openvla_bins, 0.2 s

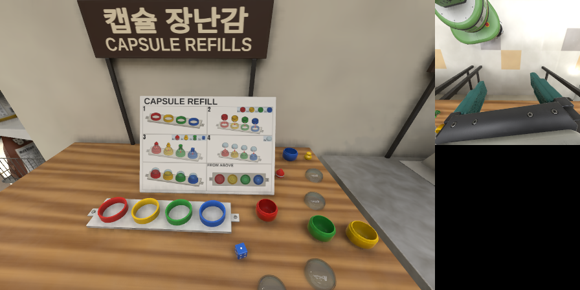R -91 283 -40, 0 86 52, -99 8 -13, 94. Base. Head -9 31. Camera 410, 0 -86 -52

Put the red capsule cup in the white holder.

128 128 128 128 128 128 255 155 128 128 128 128
